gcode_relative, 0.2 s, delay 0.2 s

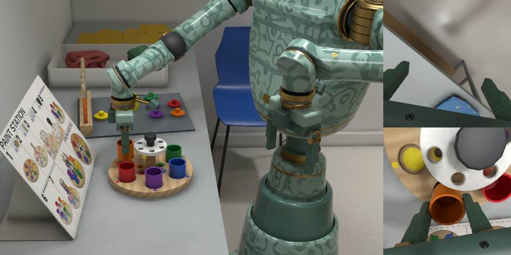R 541 -159 88, 1 1 -100, 42 91 1, 47. L 410 370 272, 1 0 -100, 0 100 0, 110. Base. Camera 1136 1109 843, -49 -75 -45, -84 54 1

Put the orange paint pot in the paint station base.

T1 G91 G1 X0.9 Y-1.4 Z-10.6 A-0.5 B-0.2 C0.0 S41.7
